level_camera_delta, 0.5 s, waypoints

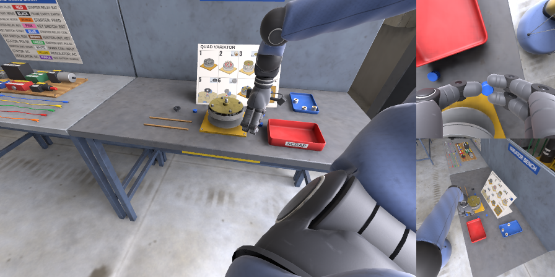R 175 432 592, -5 100 -3, -55 -5 -83, 7, tips 0 -17 158, 15 12 160, -15 14 160. Base. Head -43 39. Camera 483, 0 63 78, 100 0 0

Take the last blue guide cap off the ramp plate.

R506550495499500500493t500505498i500497499m500494497 B500500500
